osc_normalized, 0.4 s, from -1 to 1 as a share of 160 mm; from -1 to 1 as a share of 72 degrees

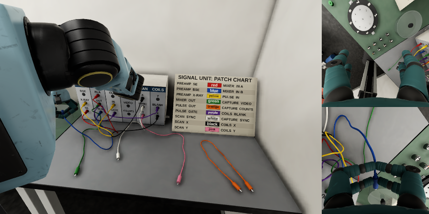R 445 -139 139, -3 -1 -100, -7 100 -1, 0, tips 19 -5 108, 19 5 108, -19 11 107, -19 -11 108. L 547 107 361, 0 0 -100, 29 -96 0, 112, tips 19 66 131, 19 -66 131, -19 -66 131, -19 66 131. Base. Camera -256 -198 520, 76 -44 -48, -49 -87 3

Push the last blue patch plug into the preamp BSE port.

[0.374, -0.194, 0.032, -0.001, -0.008, -0.399, 1.00, 0.000, 0.000, 0.000, 0.000, 0.000, 0.000, 0.000, 0.000, 0.000, 0.000, 0.000, 0.000, 0.000, 0.000, 0.000, 0.000, 0.000, 0.000, -1.00, 0.000, 0.000, 0.000, 0.000, 0.000, 0.000, 0.000, 0.000, 0.000, 0.000, 0.000, 0.000, 0.000, 0.000, 0.000]
